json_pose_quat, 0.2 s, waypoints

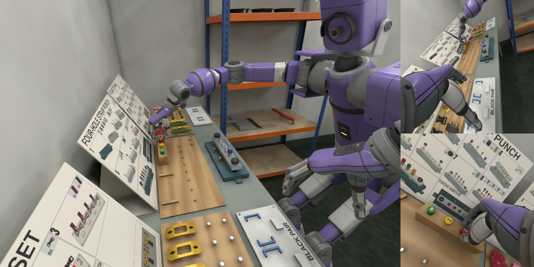R 708 -264 64, 0 0 -100, 100 2 0, 19, tips 15 29 125, 24 64 126, 6 64 126, -10 40 66. L 411 315 185, 0 -1 -100, -59 81 -1, 96, tips 15 12 123, 21 -106 124, 4 -106 125, -13 -107 122. Base. Camera 696 554 478, -18 -88 -45, -98 21 -3
{"right": {"position": [0.708, -0.264, 0.064], "rotation": [0.001, -0.702, -0.713, 0.002], "gripper": 0.019, "thumb": [0.015, 0.029, 0.125], "index": [0.024, 0.064, 0.126], "middle": [0.006, 0.064, 0.126], "ring": [-0.010, 0.040, 0.066]}, "left": {"position": [0.411, 0.315, 0.185], "rotation": [0.000, -0.310, 0.951, -0.003], "gripper": 0.096, "thumb": [0.015, 0.012, 0.123], "index": [0.021, -0.106, 0.124], "middle": [0.004, -0.106, 0.125], "ring": [-0.013, -0.107, 0.122]}, "base": [0.000, 0.000, 0.000]}

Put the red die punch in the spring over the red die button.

{"right": {"position": [0.708, -0.264, 0.058], "rotation": [0.000, -0.702, -0.712, 0.001], "gripper": 0.000, "thumb": [0.015, 0.035, 0.124], "index": [0.024, 0.057, 0.125], "middle": [0.006, 0.058, 0.125]}, "left": {"position": [0.411, 0.314, 0.185]}}
